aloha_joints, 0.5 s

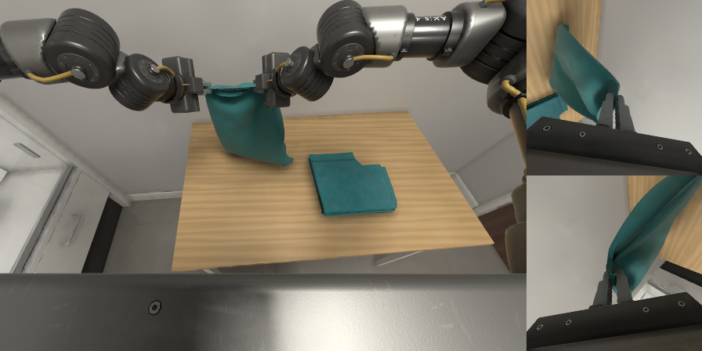R joints 100 19 -97 109 -48 -37 63, 621 13 410, 69 45 -57, -62 -6 -78, 9. L joints 99 41 -95 123 -53 -39 64, 609 153 411, 75 -32 -57, 62 5 79, 6. Torso joints 874. Base. Head 0 58. Camera 120 0 755, 53 0 -85, 0 -100 0
[1.723, 0.720, -1.662, 2.140, -0.917, -0.688, 1.111, 0.06, 1.737, 0.333, -1.698, 1.898, -0.843, -0.649, 1.104, 0.08, 0.874, 0.000, 0.000, 0.000, 0.001, 1.012]

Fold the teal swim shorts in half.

[1.735, 0.715, -1.695, 2.205, -0.945, -0.705, 1.203, 0.05, 1.733, 0.340, -1.700, 1.967, -0.890, -0.666, 1.183, 0.04, 0.874, 0.000, 0.000, 0.000, 0.001, 1.011]
